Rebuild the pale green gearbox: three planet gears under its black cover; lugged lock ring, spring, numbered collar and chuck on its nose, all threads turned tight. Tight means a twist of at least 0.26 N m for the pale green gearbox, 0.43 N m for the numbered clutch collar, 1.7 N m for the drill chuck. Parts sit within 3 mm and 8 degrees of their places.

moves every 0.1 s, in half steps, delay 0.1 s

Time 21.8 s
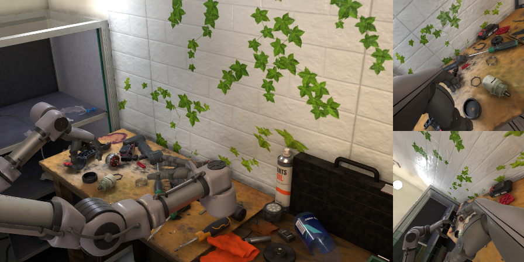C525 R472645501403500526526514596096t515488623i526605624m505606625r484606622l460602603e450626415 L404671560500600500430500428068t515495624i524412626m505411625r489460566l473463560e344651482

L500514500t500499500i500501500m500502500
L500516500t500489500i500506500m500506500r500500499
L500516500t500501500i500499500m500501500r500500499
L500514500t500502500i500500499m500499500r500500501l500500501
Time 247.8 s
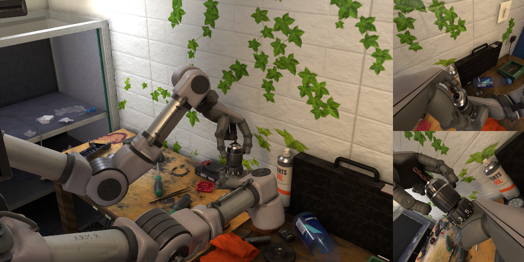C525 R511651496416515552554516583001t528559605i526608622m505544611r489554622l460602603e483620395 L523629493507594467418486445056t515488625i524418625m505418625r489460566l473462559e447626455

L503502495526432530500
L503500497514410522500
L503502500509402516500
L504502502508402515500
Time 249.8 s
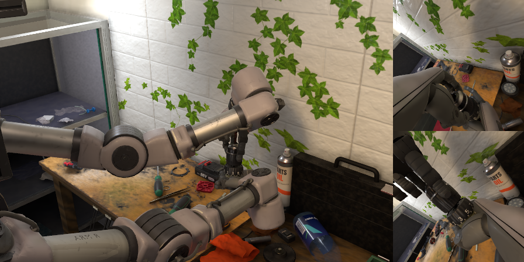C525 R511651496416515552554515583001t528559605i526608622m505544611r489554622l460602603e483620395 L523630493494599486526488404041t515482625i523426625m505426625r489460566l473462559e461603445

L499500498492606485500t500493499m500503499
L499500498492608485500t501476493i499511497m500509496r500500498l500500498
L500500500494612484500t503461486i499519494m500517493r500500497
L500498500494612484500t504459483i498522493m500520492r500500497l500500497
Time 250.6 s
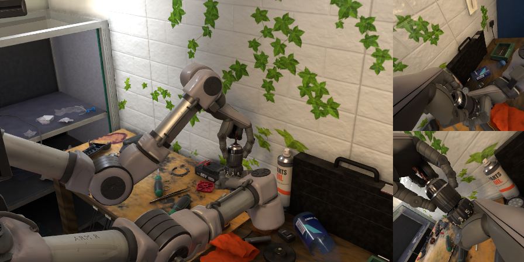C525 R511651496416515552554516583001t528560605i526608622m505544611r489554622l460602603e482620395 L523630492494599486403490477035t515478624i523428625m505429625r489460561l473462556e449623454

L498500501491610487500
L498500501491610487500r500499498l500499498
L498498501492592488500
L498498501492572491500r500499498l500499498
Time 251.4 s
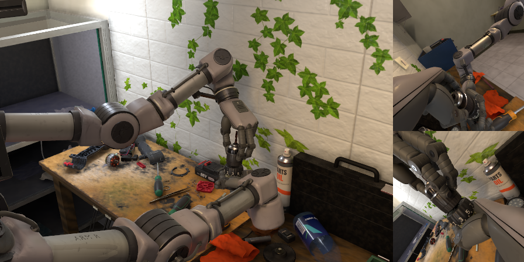C525 R511651496416515552554515583001t528560605i526608622m505544611r489554622l460602603e482620395 L523630493494599485441508580035t515478624i523429625m505429625r488458556l473461551e452600474

hold
Lt504467489i499518495m500516494
Lt501488498i500506499m500506499
Lt500501500i500499500m500500501
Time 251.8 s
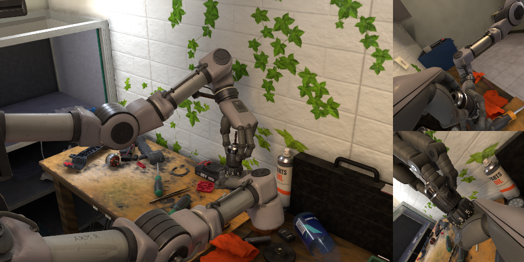C525 R511651496416515552554515583001t528559605i526608622m505544611r489554622l460602603e482620395 L523630492494599485441508580035t515479624i523429625m505429625r488457555l472460551e452600474

L500500500501496502500m500499500
L500500500501488502500i500499500
L500500500501478504500t500499500i500499500m500499500
L500500500505448509500t501502500i500497500m500497500
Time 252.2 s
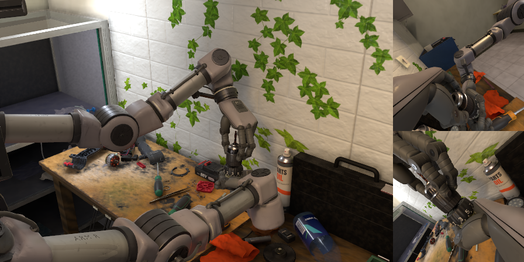C525 R511651496416515552554515583001t528559605i526608622m505544611r489554622l460602603e482620395 L523630493494599486438507578039t514481625i523427625m505427625r488457555l472460551e451602474

L503500500506418513500t501506499i501494500m500493500r500501503l500501503
L502502499506400513500m500493500r500503506l501502505
L502500499508394515500t500502500m500497500r500503507l501502505
L501500502508390515500i500500499m500501500r500501506l500501505
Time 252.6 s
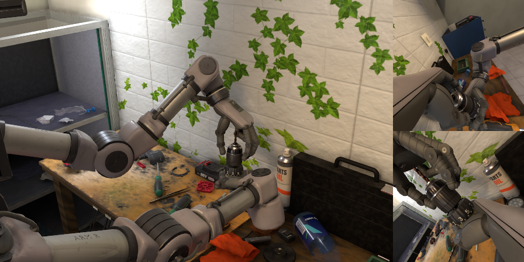C525 R511651496416515552554516583001t528559605i526608622m505543611r489554622l460602603e483620395 L523630493493599486406499535050t515486624i523422625m505421626r488459558l473462553e448618467

L503500500508388515500i500501500r500500504l500500504
L503500500507388517500t500499500r500500503
L501498502509388519500
L501498502510392518500
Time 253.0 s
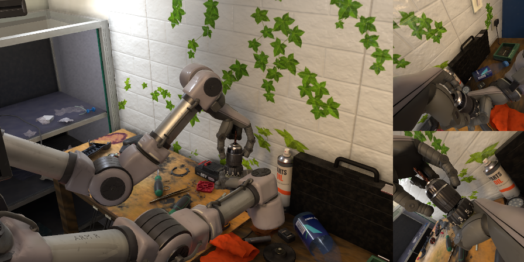C525 R511651496416515552554516583001t528559605i526608622m505543611r489554622l460602603e483620395 L523630493494599484413487453049t515486624i523422625m505421626r489460565l473462559e451623450

L503498500510388518500
L503500500509388519500
L503498500509390519500
L501498502509404516500
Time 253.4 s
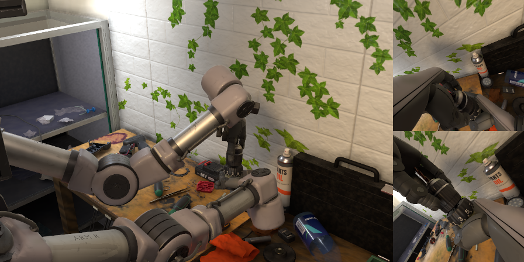C525 R511651496416515552554516583001t528559605i526608622m505543611r489554622l460602603e483620395 L523630493494599485478484404049t515485624i523422625m505422626r489460566l473462559e457615442

L501498502508422512500
L500498503504450507500
L498498501501480502500
L498500501500496500500
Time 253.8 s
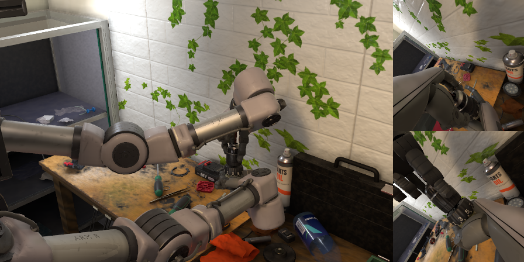C525 R511651496416515552554515583001t528559605i526608622m505543611r489554622l460602603e483620395 L523630493493599486536489407049t515485624i523422625m505422626r489460566l473462559e462598446

hold
hold
hold
hold
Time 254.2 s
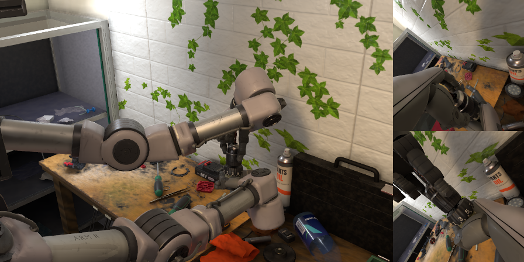C525 R511651496416515552554516583001t528559605i526608622m505543611r489554622l460602603e483620395 L523630493493599486538489408049t515485624i523422625m505422626r489460566l473462559e462598446

L503500500t500498500i500503500m500503500
L504500499499502498500t500495500i500505500m500505500
L503498500i500505500m500505500
L501498502502506499500t500496500i500505500m500505500
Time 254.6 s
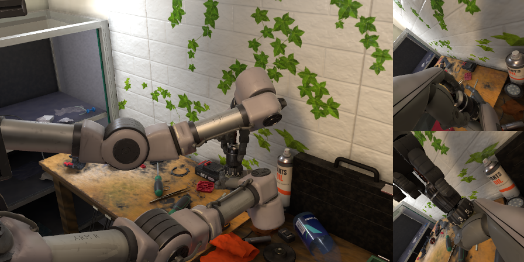C525 R511651496416515552554516583001t528559605i526608622m505543611r489554622l460602603e483620395 L523630493494599485537489408044t515483624i523425625m505424626r489460566l473462559e462598446

L501498502500514497500t500496500i500505500m500505500
L502500499497528497500t500501500i500500499m500503500
L502502499495562491500t501484497i499507498m500507497r500500499l500500499
L502502499494594487500t502468490i499515496m500514494r500500497l500500497
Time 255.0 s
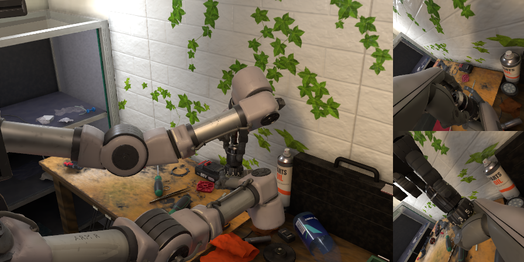C525 R511651496416515552554516583001t528559605i526608622m505543611r489554622l460602603e483620395 L523630493494599485526488404039t515482625i523428625m505428626r489460566l473462559e461602445

L499500498494608484500t504457483i498522494m500520491
L498500501494612484500r500500497l500500498
L500498503494610484500i498522493m500522491r500500497l500500498
L501498502494610484500t504459483l500500498
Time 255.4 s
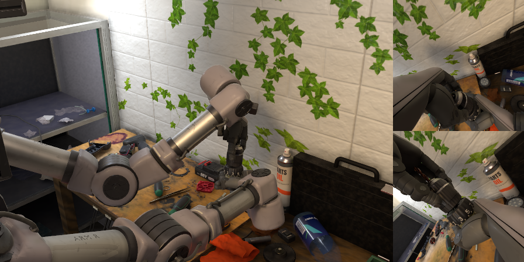C525 R511652495416515552554516583001t529560604i526608622m505543611r489554622l460602603e483620395 L523630493494599485452484414035t515478624i523429625m505429625r489460563l473462556e455618443

L500498500494610484500r500500497l500500498
L500500500493610483500
L500498500491610484500r500499497l500499498
L498498501492612485500
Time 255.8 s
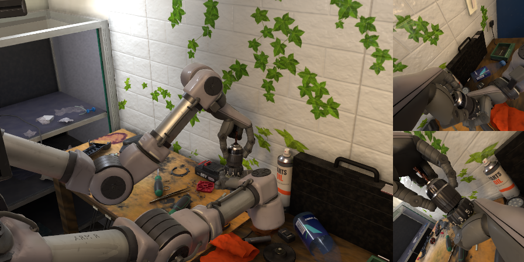C525 R511652496416515552554516583001t529560604i526608622m505543611r489554622l460602603e483620395 L524630492494599486403491477035t515478624i523429625m505429625r489460559l473462554e449623454

L500500503492612485500
L498500501491608484500i498522494r500499499l500499499
L498498501491592487500
L498498501495570491500
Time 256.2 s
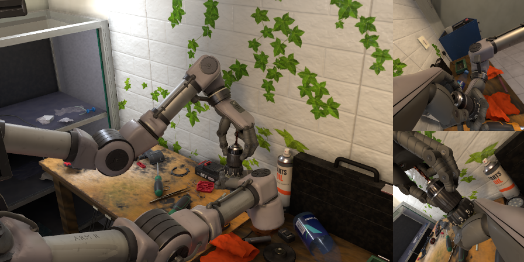C525 R511651496416515552554516583001t529560604i526608622m505543611r489554622l460602603e483620395 L523630492494599486418503557035t515479624i523429625m505429625r488459557l473461552e449612470

L498500501496540495500r500498499l500499499
L498500501499514498500
hold
hold
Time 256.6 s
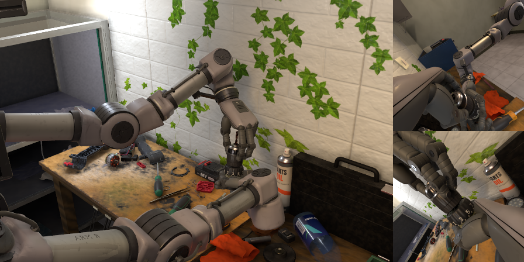C525 R511651496416515552554515583001t529560604i526608622m505543611r489554622l460602603e483620395 L523630492494599485441509580035t515479624i523429625m505429625r488457556l472460551e452600474

Lt503468489i499517495m500516494
Lt501488498i500506499m500506499
L501500502501498502500t500501500i500499500m500500501
L500500500501496502500m500499500
